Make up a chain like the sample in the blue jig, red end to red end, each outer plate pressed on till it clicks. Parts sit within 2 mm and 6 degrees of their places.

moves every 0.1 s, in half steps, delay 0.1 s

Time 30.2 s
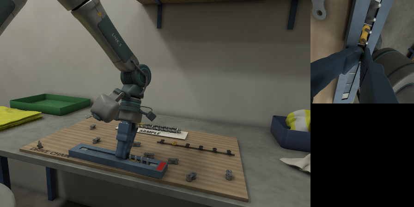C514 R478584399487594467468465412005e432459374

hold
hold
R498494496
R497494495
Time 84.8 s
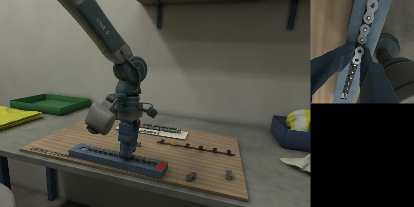C514 R482582397497600495465494406016e425452361

R499508498
R499504498500500500510
R497502497500500500506
R497498499
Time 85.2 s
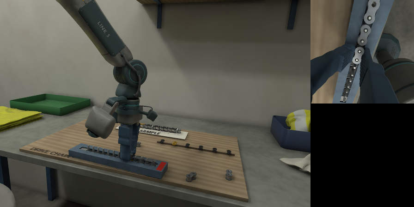C514 R482584397497600495465494406016e426452362

hold
hold
hold
R498496501
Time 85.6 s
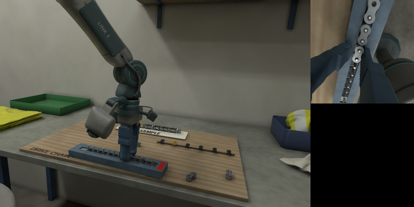C514 R482584397497600495465494406022e426452362

hold
hold
R499498498
hold
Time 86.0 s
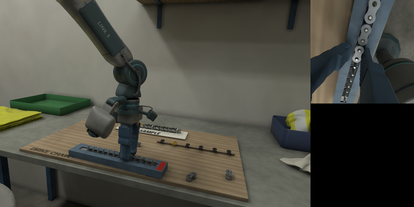C514 R482584397497600494465494406022e426452362

R499496498
R497486499
R497472499
R498454512502496499500
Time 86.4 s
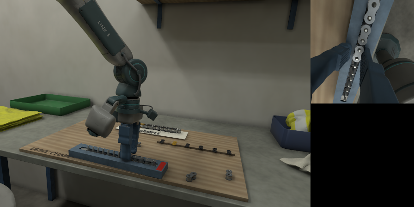C514 R482582397497600494465494406022e426452362

R501444530502494499508
R506448560502490499500
R508462585502486499500
R509482600502482499500
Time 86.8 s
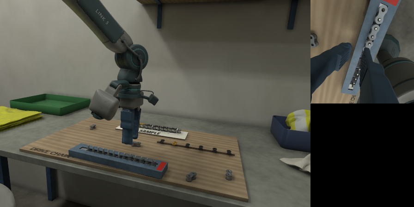C514 R483573405498600495470495405028e422451361

R510498604504482499500
R508516595504484499500
R506530583504488499500
R504542558504490499500
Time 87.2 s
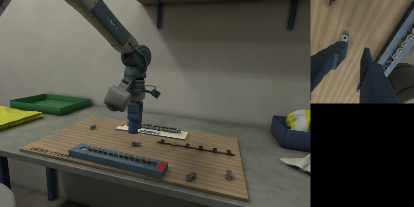C514 R485574426499600496482496402030e427455371

R503544536
R500536514504498499500
R499524504
R498510498
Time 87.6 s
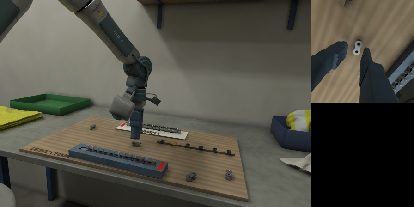C514 R486582433499600498485498401030e431461379

hold
hold
R500508498500496500492
R502516500500492500500
R500522500500492500500
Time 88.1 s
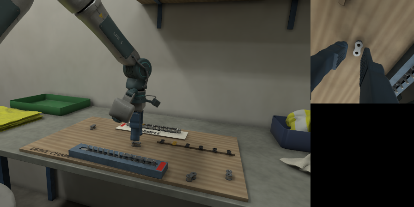C514 R486583433500600498486498401030e432461379

R500522500
R498520498
R498516498
R498510498
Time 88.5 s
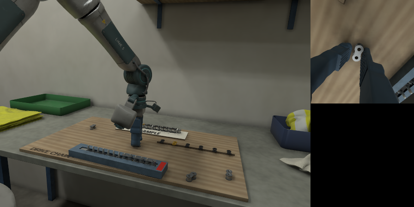C514 R486588433500600498489498401022e434463381

R498506498
hold
R498500498500500500490
hold
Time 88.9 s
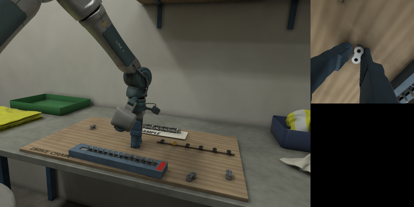C514 R486590433500600498489498401022e434464382

hold
hold
R498500498500500500494
R498500498500500500494
